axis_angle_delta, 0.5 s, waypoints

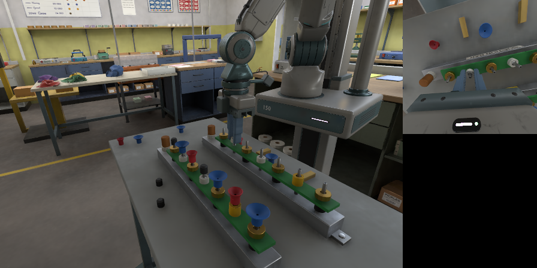R 475 43 79, 0 0 -100, 33 94 0, 19. Base. Camera 887 412 326, -58 -72 -40, -77 64 -4

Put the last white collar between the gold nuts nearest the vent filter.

position: 0.0 0.0 -1.0; rotation: -0.99 0.10 0.07 0.5; gripper: 1.5
base: 0.0 0.0 0.0
